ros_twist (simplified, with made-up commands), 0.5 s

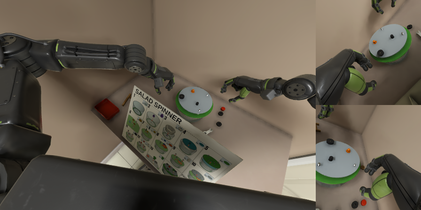R 477 -262 181, 6 22 -97, 84 52 17, 38, tips 15 20 124, 24 73 126, 7 73 125, -10 40 66, -22 39 60. L 452 35 196, 1 0 -100, -67 74 -1, 34, tips 15 -23 124, 23 -71 125, 6 -71 125, -10 -40 66, -21 -40 59. Base. Head 9 56. Camera 93 9 604, 55 8 -83, 15 -99 0

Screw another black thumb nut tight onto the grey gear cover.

right_twist: {linear: {x: 0.011, y: -0.077, z: -0.098}, angular: {x: -0.38, y: 0.09, z: 0.30}}
right_gripper: {position: 0.038}
right_thumb: {thumb_x: 0.000, thumb_y: 0.000, thumb_z: 0.000}
right_index: {index_x: 0.000, index_y: 0.000, index_z: 0.000}
right_middle: {middle_x: 0.000, middle_y: 0.000, middle_z: 0.000}
right_ring: {ring_x: 0.000, ring_y: 0.000, ring_z: 0.000}
right_little: {little_x: 0.000, little_y: 0.000, little_z: 0.000}
left_twist: {linear: {x: 0.000, y: 0.000, z: 0.000}, angular: {x: 0.00, y: 0.00, z: 0.00}}
left_gripper: {position: 0.034}
left_thumb: {thumb_x: 0.000, thumb_y: 0.000, thumb_z: 0.000}
left_index: {index_x: 0.000, index_y: 0.000, index_z: 0.000}
left_middle: {middle_x: 0.000, middle_y: 0.000, middle_z: 0.000}
left_ring: {ring_x: 0.000, ring_y: 0.000, ring_z: 0.000}
left_little: {little_x: 0.000, little_y: 0.002, little_z: 0.002}
cmd_vel: {linear: {x: 0.000, y: 0.000}, angular: {z: 0.000}}
head: {pan: 0.00, tilt: 0.00}
